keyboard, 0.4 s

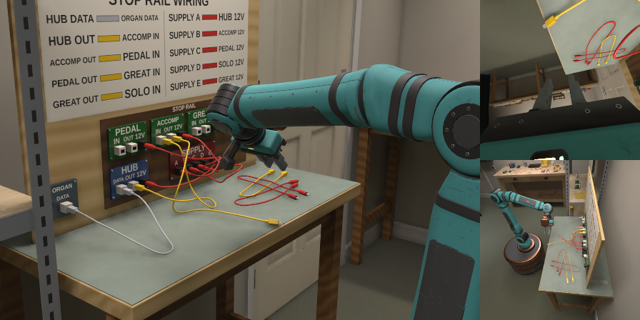R 87 355 1250, 46 68 57, -78 0 63, 30. Base. Camera 1374, 0 27 96, 100 -1 0

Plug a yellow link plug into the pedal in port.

> a4 f43 i1 e16 l1
